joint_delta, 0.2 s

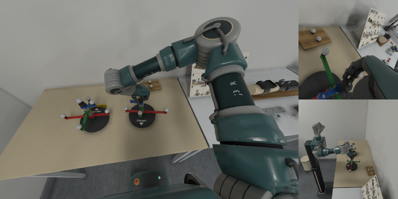R joints 106 13 -114 107 -98 100 -27, 481 -12 184, 1 0 -100, 47 -88 0, 22, tips 10 27 124, 24 63 125, 5 64 125, -10 43 56, -22 41 51. Torso joints 796. Base. Head -8 52. Camera 129 -11 630, 61 -9 -79, -14 -99 0

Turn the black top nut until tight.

R503491492485526501528502t501499500i500502500m500502500r500500499l501499501 T502 B500500500 E500500
